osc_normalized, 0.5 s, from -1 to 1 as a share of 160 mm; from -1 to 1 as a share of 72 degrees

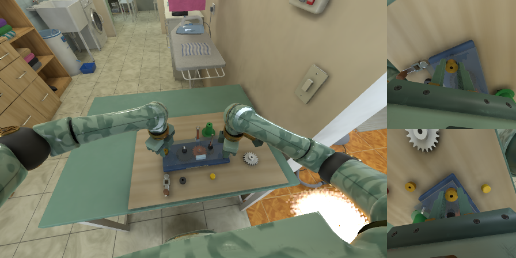R 400 -200 82, 1 0 -100, -91 41 -1, 24. L 449 49 82, -1 0 -100, 78 -62 -1, 24. Base. Head -10 51. Camera 130 -13 602, 62 -11 -78, -18 -98 0

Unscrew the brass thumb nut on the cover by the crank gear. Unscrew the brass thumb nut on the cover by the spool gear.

[0.001, 0.000, 0.000, 0.000, 0.007, 0.002, 0.28, 0.000, 0.000, 0.000, 0.000, 0.000, -0.002, 0.28, 0.000, 0.000, 0.000, 0.000, 0.000]
